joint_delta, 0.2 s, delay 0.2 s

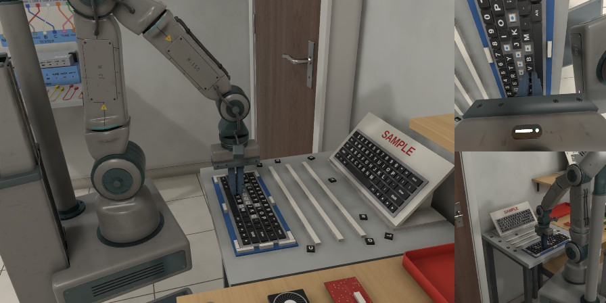R joints 16 -3 -1 144 0 39 88, 318 -79 25, 0 0 -100, -97 26 0, 6. Torso joints 346. Base. Camera -25 -799 518, 37 82 -44, 90 -43 -5

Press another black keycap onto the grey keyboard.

R499489501492500519503521 B500500500
